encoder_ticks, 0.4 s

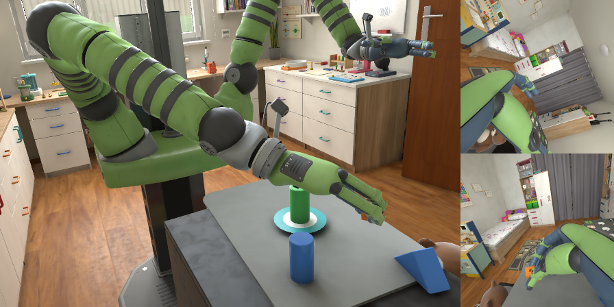R joints 0 53 21 84 -9 -7 19, 815 69 69, 18 71 -68, 98 -5 21, 18, tips 15 25 146, 23 58 144, 6 58 143. L joints 36 -1 -7 134 115 61 -59, 536 414 258, 67 -73 9, -74 -66 14, 118, tips 15 27 141, 23 -110 144, 6 -110 144. Torso joints 444. Camera 1176 -299 364, -86 36 -36, 42 91 -8
2051,2651,2287,2999,1943,1965,2259,18,15,25,146,23,58,144,6,58,143,2458,2040,1971,3576,3351,2740,1378,118,15,27,141,23,-110,144,6,-110,144,444

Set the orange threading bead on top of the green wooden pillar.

2055,2639,2288,3018,1944,1959,2260,3,16,34,146,22,51,141,6,55,142,2458,2040,1971,3576,3351,2740,1378,118,15,27,141,23,-110,144,6,-110,144,444
